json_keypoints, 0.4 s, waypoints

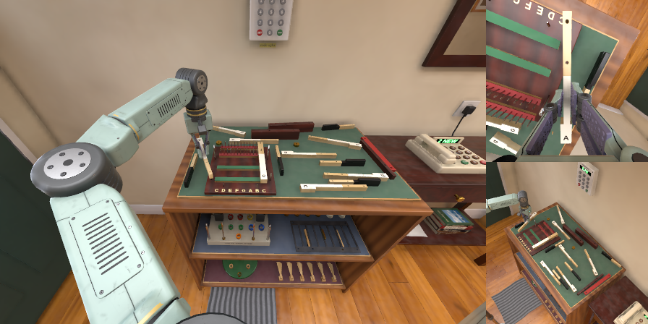R 809 -124 107, 0 0 -100, 6 100 0, 12. Base. Camera 234 -34 518, 71 -31 -64, -40 -92 0
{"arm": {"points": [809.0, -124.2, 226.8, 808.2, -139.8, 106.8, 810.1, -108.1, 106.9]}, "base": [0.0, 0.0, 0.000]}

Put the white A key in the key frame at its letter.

{"arm": {"points": [795.6, -164.5, 238.4, 801.1, -173.1, 118.4, 789.8, -156.6, 118.4]}}
